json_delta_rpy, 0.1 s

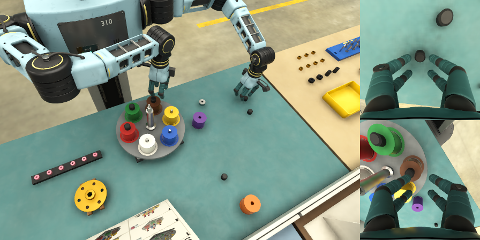R 256 155 145, 1 -3 -100, -77 64 -3, 34, tips 18 -25 132, 19 25 131, -19 25 131, -19 -25 131. L 338 546 25, -1 0 -100, 17 -98 0, 33, tips 19 25 131, 19 -25 131, -19 -25 131, -19 25 131. Base. Camera 751 -51 783, -45 29 -84, 44 89 7

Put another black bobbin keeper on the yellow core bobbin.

{"right": {"grip": 0.30}, "left": {"position": {"x": -0.1, "y": -0.2, "z": -0.9}, "grip": 0.24, "index": {"index_x": 0.0, "index_y": 1.5, "index_z": -1.0}, "middle": {"middle_x": 0.0, "middle_y": 1.0, "middle_z": -1.0}, "ring": {"ring_x": 0.0, "ring_y": -1.0, "ring_z": -1.0}}}
